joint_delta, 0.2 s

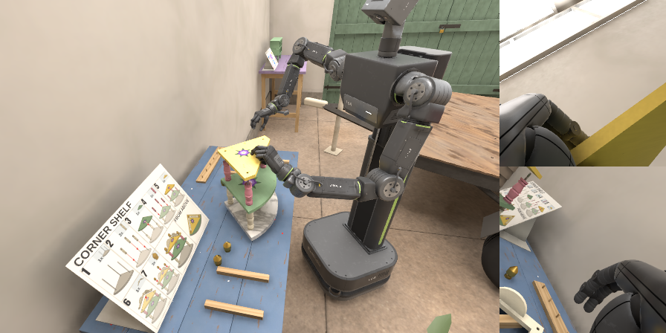R joints -10 102 -43 120 -73 -33 156, 421 -381 177, 48 13 -87, 84 23 50, 43, tips 13 11 105, 20 67 105, 5 67 106, -9 34 55, -18 33 50. L joints 16 10 -15 87 -42 38 65, 582 39 288, 67 -73 -14, -7 12 -99, 6, tips 13 -20 104, 20 -39 104, 5 -39 103, -8 -37 48, -18 -35 43. Torso joints 736. Base. Camera 814 753 729, -24 -80 -55, -95 31 -4

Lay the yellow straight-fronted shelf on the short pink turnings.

R500501500501500500500500t500500500m500500500l500500500 L499502495491519504479494t502464484i493516491m499510493r500501500l500500500 B500500500
